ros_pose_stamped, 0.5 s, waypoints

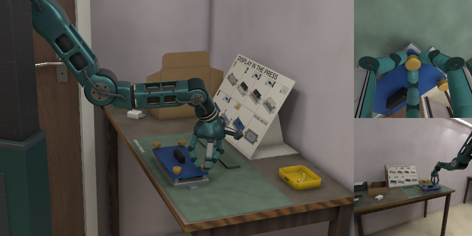R 265 -451 57, -9 8 -99, -75 65 12, 22, tips 0 -20 153, 17 10 153, -17 10 152. Base. Camera -1162 -755 731, 91 25 -34, 27 -96 2
pose: {position: {x: 0.2651, y: -0.4510, z: 0.0571}, orientation: {x: 0.413, y: -0.909, z: -0.054, w: 0.024}}
gripper: {position: 0.0224}
thumb: {thumb_x: 0.0000, thumb_y: -0.0195, thumb_z: 0.1529}
index: {index_x: 0.0166, index_y: 0.0096, index_z: 0.1530}
middle: {middle_x: -0.0172, middle_y: 0.0099, middle_z: 0.1522}
base: {forward: 0.0000, left: 0.0000, turn_left: 0.000}

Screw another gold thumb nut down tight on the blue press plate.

pose: {position: {x: 0.2649, y: -0.4508, z: 0.0555}, orientation: {x: 0.798, y: -0.602, z: -0.009, w: 0.012}}
gripper: {position: 0.0351}
thumb: {thumb_x: 0.0000, thumb_y: -0.0269, thumb_z: 0.1522}
index: {index_x: 0.0223, index_y: 0.0128, index_z: 0.1521}
middle: {middle_x: -0.0216, middle_y: 0.0121, middle_z: 0.1522}
base: {forward: 0.0001, left: 0.0000, turn_left: 0.000}
